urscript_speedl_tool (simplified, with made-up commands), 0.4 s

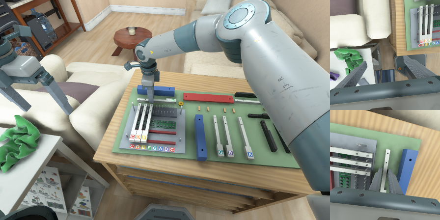R -68 548 530, 0 100 0, 7 0 100, 21. L -364 351 298, 0 100 0, 100 0 -9, 128. Base. Camera 586, 0 77 64, 100 0 0

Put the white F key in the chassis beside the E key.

right: speedl(in_tool([0.000, 0.000, 0.001, 0.00, 0.00, 0.00]), a=5)
right: rq_move(214)
left: speedl(in_tool([0.000, 0.000, 0.000, 0.00, 0.00, 0.00]), a=5)
left: rq_move(0)
set_base([0.000, 0.000, 0.000])
